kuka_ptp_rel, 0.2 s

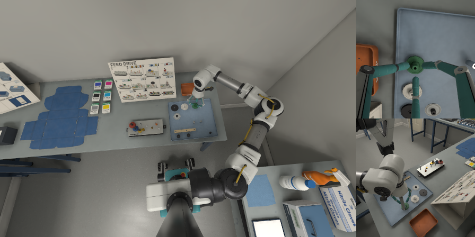R joints 95 47 -96 91 -90 84 69, 567 -198 847, 0 0 -100, -90 43 0, 30, tips 0 -22 200, 19 11 199, -18 11 199. Torso joints 292. Base. Camera 107 -15 1790, 36 -4 -93, -12 -99 0

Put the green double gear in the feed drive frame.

PTP_REL {A1 -0.82, A2 -0.11, A3 -0.26, A4 -0.24, A5 -0.54, A6 -0.85, A7 -0.07}
GRIP(30.3)
